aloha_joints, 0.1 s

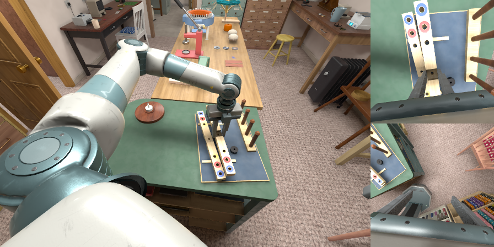R joints 103 51 -85 127 -74 97 -103, 467 -235 296, 0 0 -100, 0 -100 0, 128. L joints 84 46 -99 111 -99 79 -66, 556 238 72, 0 0 -100, 74 -67 0, 34. Torso joints 783. Base. Head 41 48. Camera 116 51 646, 50 45 -74, 66 -75 0
[1.469, 0.809, -1.728, 1.943, -1.728, 1.380, -1.157, 0.26, 1.794, 0.890, -1.481, 2.214, -1.300, 1.694, -1.795, 1.00, 0.783, 0.000, 0.000, 0.000, 0.722, 0.832]

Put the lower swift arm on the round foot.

[1.496, 0.949, -1.721, 1.978, -1.701, 1.394, -1.285, 0.00, 1.795, 0.889, -1.480, 2.213, -1.300, 1.694, -1.795, 1.00, 0.782, 0.000, 0.000, 0.000, 0.722, 0.832]
